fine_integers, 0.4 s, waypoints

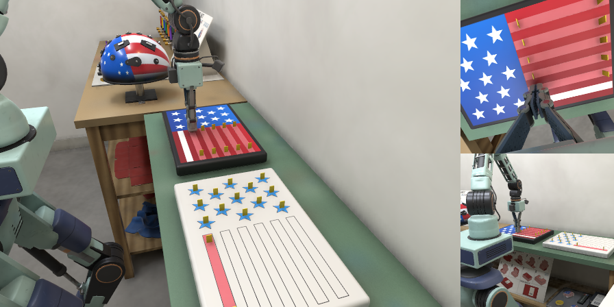R 450 157 57, 0 0 -100, 0 -100 0, 0. Base. Camera 331 -677 442, 23 84 -50, 96 -27 -1
44973,15721,5733,-31391,-63,42,0,0,0,0

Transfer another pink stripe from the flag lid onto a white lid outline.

44912,14495,8290,-31415,0,-11,100,-1,34,-4
